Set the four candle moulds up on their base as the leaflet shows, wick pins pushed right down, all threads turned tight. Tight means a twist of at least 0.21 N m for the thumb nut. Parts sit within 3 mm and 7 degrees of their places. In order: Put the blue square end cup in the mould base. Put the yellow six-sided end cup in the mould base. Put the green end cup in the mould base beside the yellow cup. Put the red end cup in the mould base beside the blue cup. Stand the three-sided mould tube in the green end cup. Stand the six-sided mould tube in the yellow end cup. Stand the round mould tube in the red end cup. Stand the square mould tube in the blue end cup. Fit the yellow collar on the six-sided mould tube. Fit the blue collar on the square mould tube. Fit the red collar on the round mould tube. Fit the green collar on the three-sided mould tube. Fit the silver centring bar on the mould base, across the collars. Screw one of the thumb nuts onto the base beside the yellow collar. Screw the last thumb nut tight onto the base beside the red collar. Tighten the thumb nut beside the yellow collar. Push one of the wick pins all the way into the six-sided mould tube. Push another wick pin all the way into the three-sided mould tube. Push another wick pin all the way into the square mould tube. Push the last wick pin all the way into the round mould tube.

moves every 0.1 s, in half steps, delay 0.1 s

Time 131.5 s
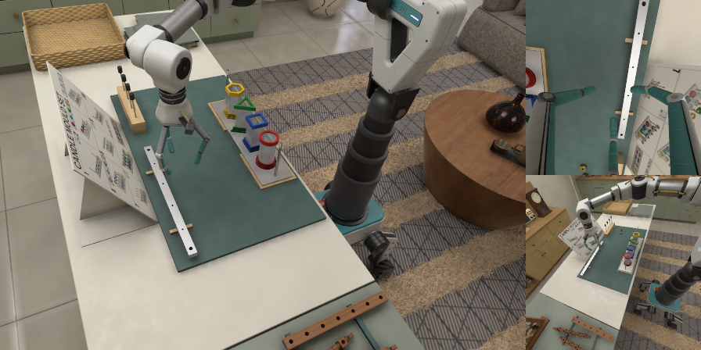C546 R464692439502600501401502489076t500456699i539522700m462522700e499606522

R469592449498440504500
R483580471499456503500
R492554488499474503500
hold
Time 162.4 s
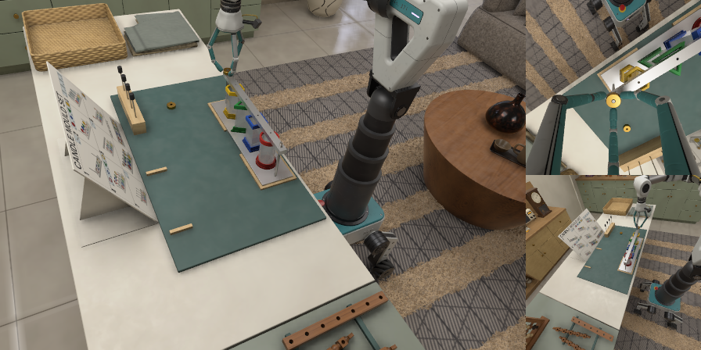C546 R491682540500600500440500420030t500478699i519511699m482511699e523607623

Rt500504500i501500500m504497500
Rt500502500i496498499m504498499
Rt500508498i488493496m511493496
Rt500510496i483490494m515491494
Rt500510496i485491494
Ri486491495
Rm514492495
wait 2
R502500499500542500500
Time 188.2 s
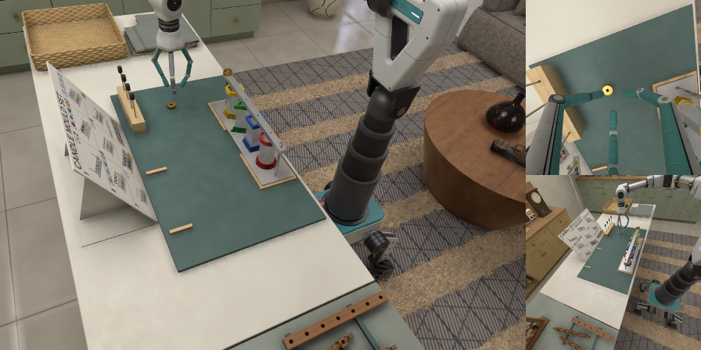C546 R447700533502600500594499466041t500473699i523513700m477513699e505614598

R493556497e498516489
R500528500499490503500
hold
hold
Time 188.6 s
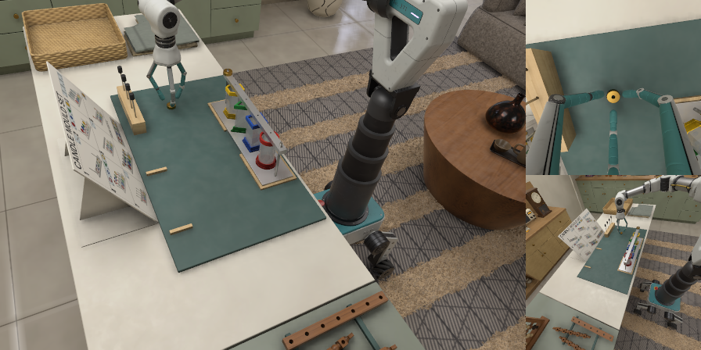C546 R444711532501600500598499481041t500473699i523513700m477513699e504617595

hold
hold
R503512498
R503524498
R504530499501500502500
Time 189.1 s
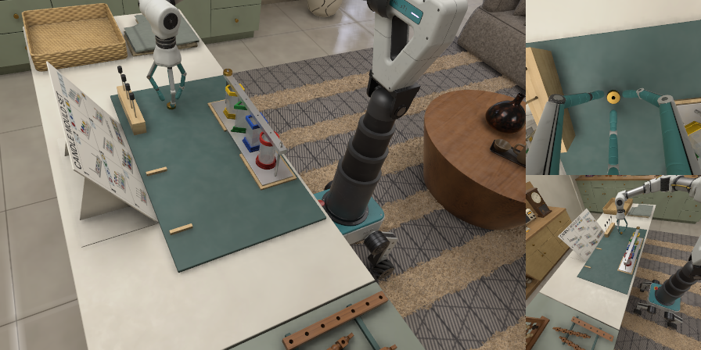C546 R444711532500600500598500482041t500473699i523513700m477513699e504617595

R503528501
R502518499
hold
hold
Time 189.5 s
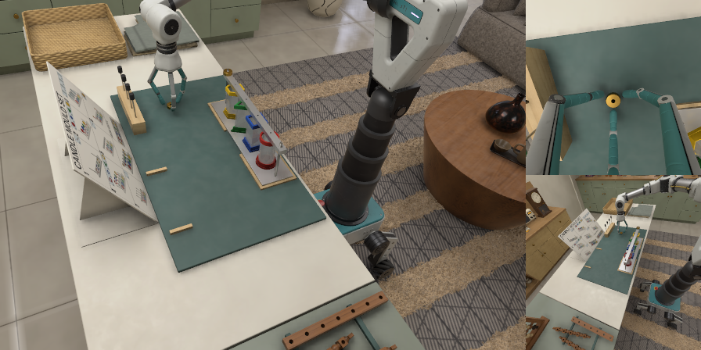C546 R445716532500600500598500482041t500473699i523513700m477513699e504619594

Rt500503500i497498500m502499500
Rt500505500i495497500m504498500
hold
Rt500505500i495497500m504498500
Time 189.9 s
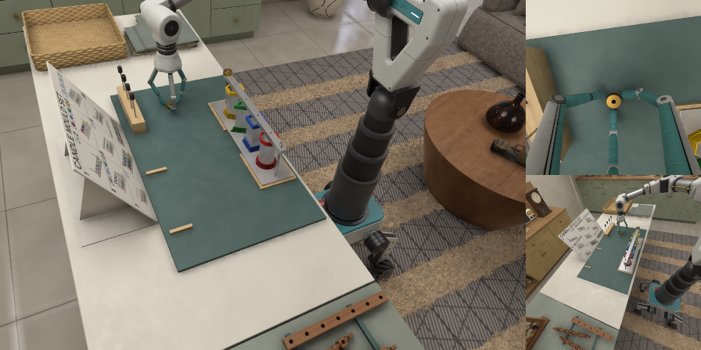C546 R444716532500600500598500482036t500476699i521512700m479512699e504619594

Rt500505500i495497500m504498500
Rt500505500i495497500m504498500
Rt500499500i499500499m504498500
Rt500506498i492495497m506496498
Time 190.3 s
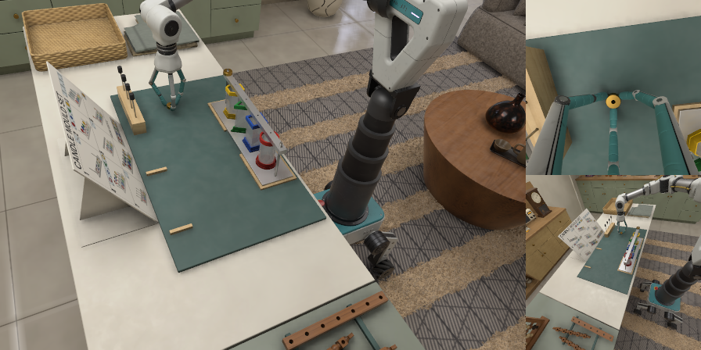C546 R444716532500600500598500482027t500480700i517510700m482510700e504619594

Rt500512496i484491494m514492495
Rt500513496i484491494
hold
Rt500511497i485490494
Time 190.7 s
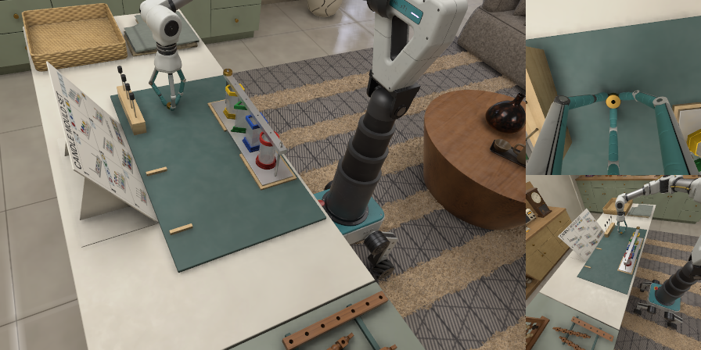C546 R444716532500600500598500482024t500482699i515510699m484510699e504619594

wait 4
R504496499500498500500
R508476497500484500500
R512450492500466500500i486489495m514493495
R522426483500438500500
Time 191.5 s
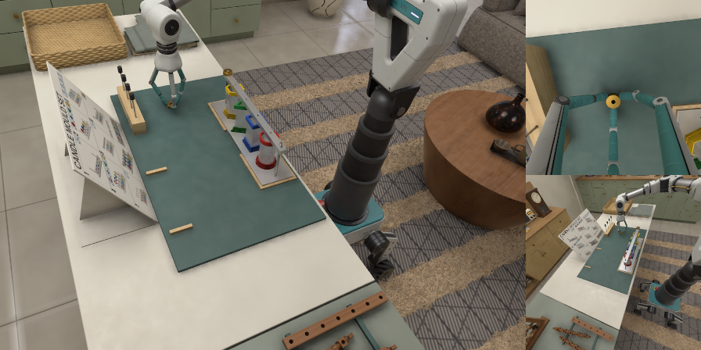C546 R445715532500600500599500486024t500482699i515510699m484510699e504619595

R535412470500416500500
R552412459500400500500i484489494m514492495
R562418449500392500500t500513496i482488493m515490494
R571428444500388500500t500515495i480487492m517489493
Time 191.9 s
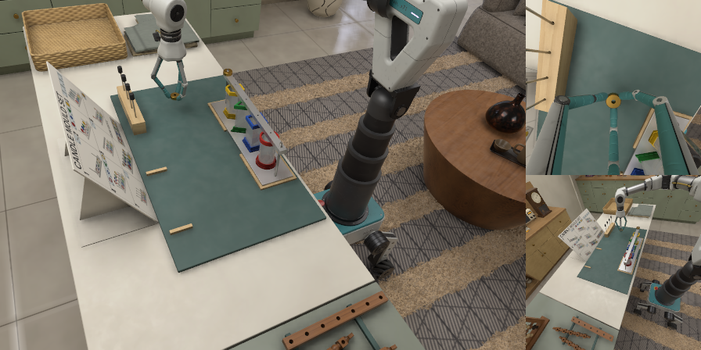C546 R450702527500600500595500531024t500482699i516509700m484510699e504614597

R575436439500388500500t500516495i479486491m519489492e495468496
R580442435500388500500e492472488
R583448433500388500500m518489493
R585452429500388500500
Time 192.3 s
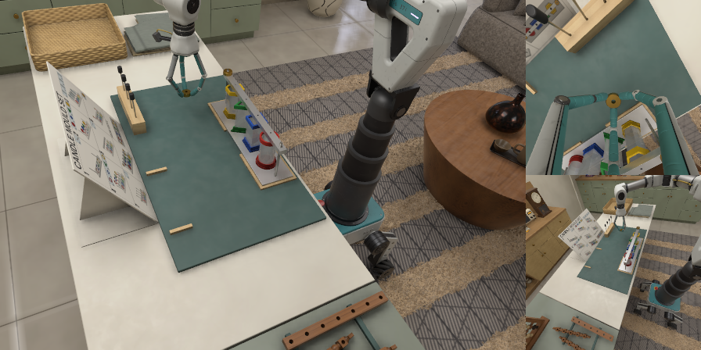C546 R462691517500600500560501580024t500482699i516509700m485510699e504610596

R587456428500388500500
R588460427502388499500
R588464427502388499500
R590466429502388499500e483482456
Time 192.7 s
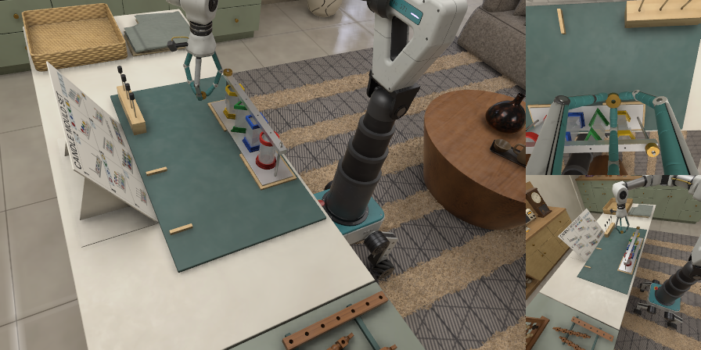C546 R475684506500600500502500600024t500482699i516509700m485509699e502608592

R590468426500388500500e484482453
R591470428500388500500e483482449
R593474427499388498500e483486442
R590478426499388498500
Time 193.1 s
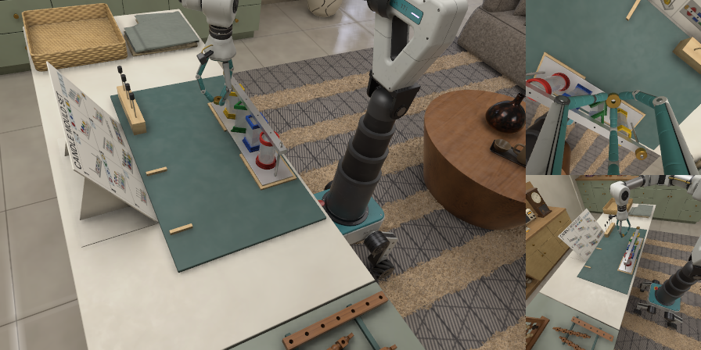C546 R489679494500600500444500583024t500482699i516509700m485509699e498605583

R590478426499388498500
R590480426500388500500
R588484427500388500500
R588486427500388500500
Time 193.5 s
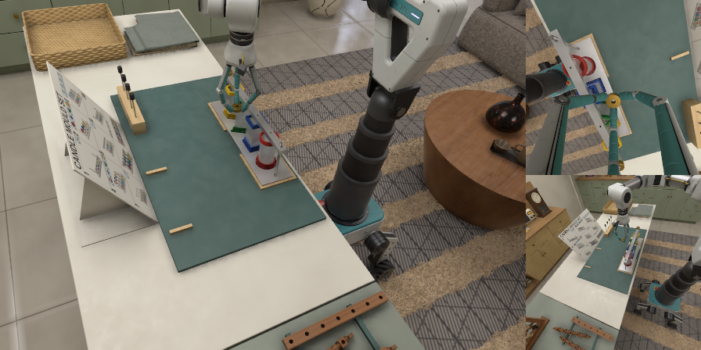C546 R502676482500600500406500535024t500482699i516509700m485509699e495604572

R588490430500388500500
R586492431499388498500e496488421
R583494433499388498500e499488419
R580498435500388500500e500494421
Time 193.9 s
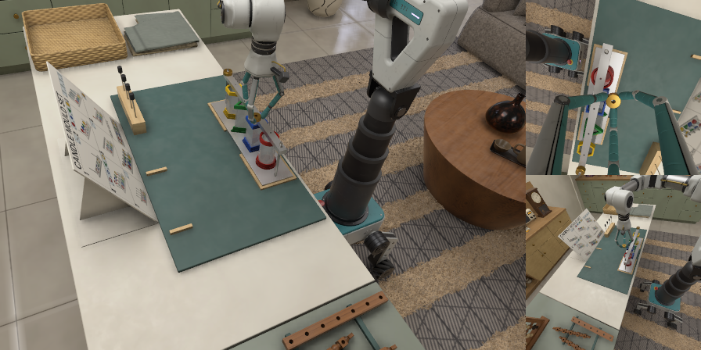C546 R516674471500600500403500474024t500482699i516509700m485509699e494603558

R576502438500388500500e503500421
R571506444500388500500e507502423
R564512448500390500500
R551522461498396501500
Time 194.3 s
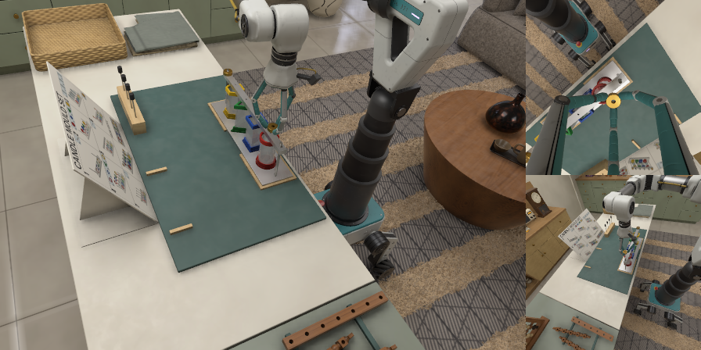C546 R527674461500600501436501423024t500482699i516509700m485509699e494603544

R536530471497410499500
R521524484499438498500
R512516492500466500500
hold
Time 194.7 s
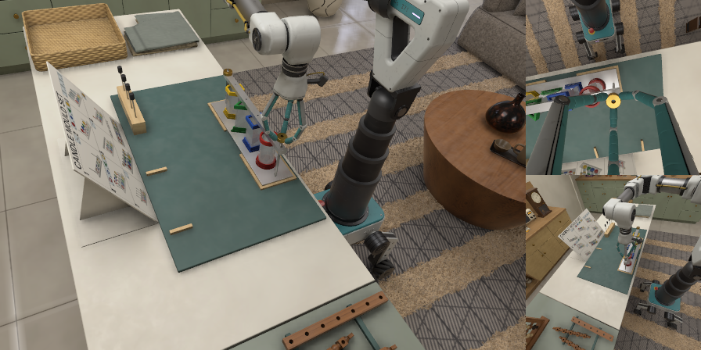C546 R532678457500600500477500403024t500482699i516509700m485509699e495605537

hold
Rm517488493
hold
hold
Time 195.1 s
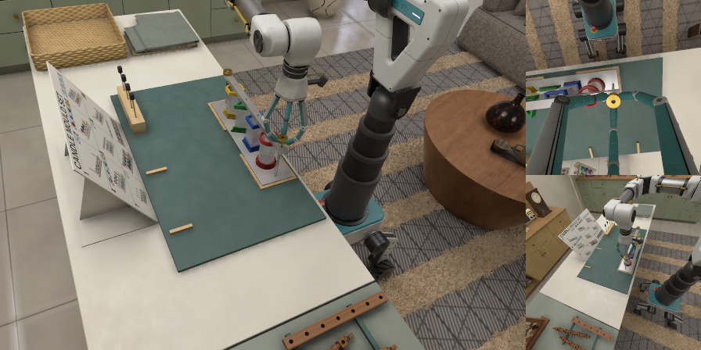C546 R533678457500600500481500402024t500482699i516509700m485509699e495606537

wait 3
R502502499
hold
hold
R503502501
R503504501
R503508501
R502512499
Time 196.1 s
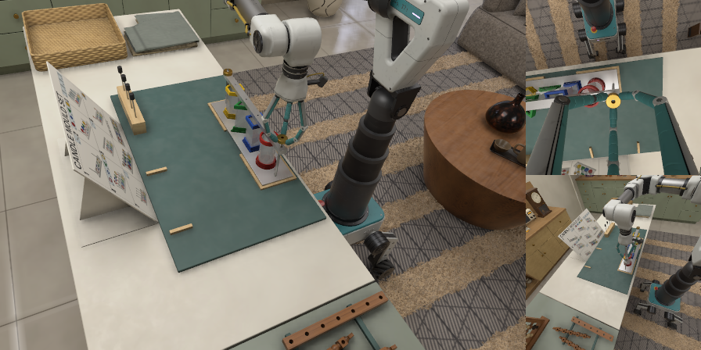C546 R533678457500600500480500402023t500482699i516509699m484509699e495606537

R502516499
R502516499
R503516498
R503516498
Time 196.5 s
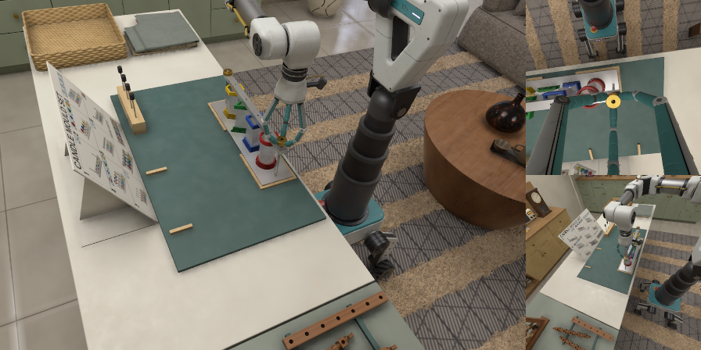C546 R532680457500600500480500402023t500482699i516509699m484509699e495607537

R504516499
hold
hold
hold
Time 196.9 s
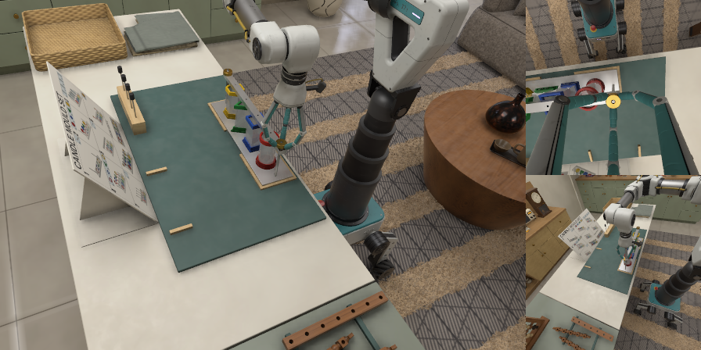C546 R532683457500600500480500402023t500482699i516509699m484509699e495608537

R503504501500542500500
R503504501500586500500t501515495i479485491m518489493
R503504501500622500500
R503504501500638500500
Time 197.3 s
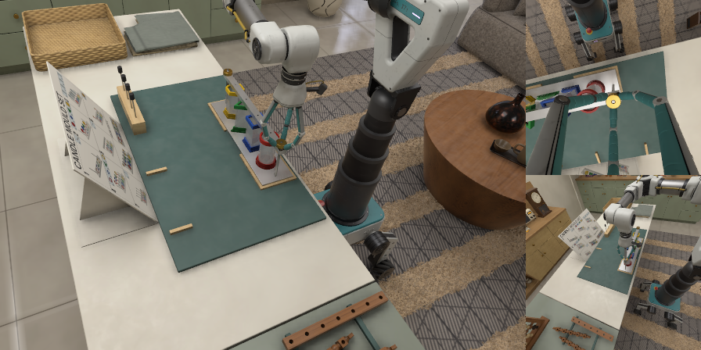C546 R532683457500600500464500407023t500482699i516509699m485509699e495608537

R504504499500644500500e500496500
R504504499500646500500
R504504499500646500500
R502504499502646499500
